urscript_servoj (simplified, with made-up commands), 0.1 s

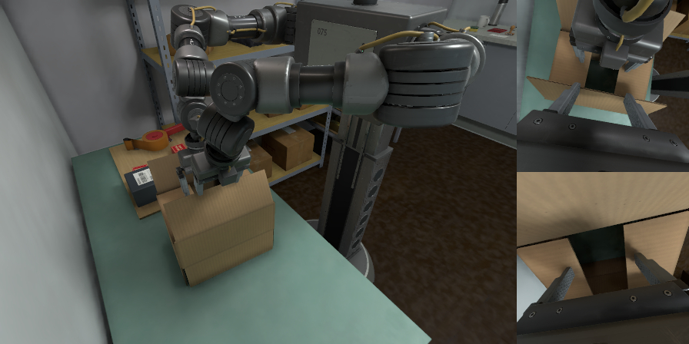R joints 97 4 -107 77 -67 11 84, 570 -15 204, 3 14 -99, -99 14 -1, 110. L joints 101 20 -103 82 -60 26 61, 581 63 281, -7 -42 -90, -99 16 0, 80. Torso joints 835. Base. Camera 797 508 695, -47 -63 -62, -79 61 -2
right: servoj([1.6949, 0.0637, -1.8704, 1.3498, -1.1697, 0.1968, 1.4597])
right: rq_move(0)
left: servoj([1.7611, 0.3410, -1.7947, 1.4368, -1.0455, 0.4458, 1.0562])
left: rq_move(71)
set_torso([0.835])
set_base([0.000, 0.000, 0.0000])

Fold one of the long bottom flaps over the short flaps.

right: servoj([1.6904, 0.0590, -1.8734, 1.3367, -1.1673, 0.2027, 1.4538])
left: servoj([1.7216, 0.3022, -1.7955, 1.4220, -1.0237, 0.4036, 1.0677])
set_base([0.000, 0.000, -0.0004])
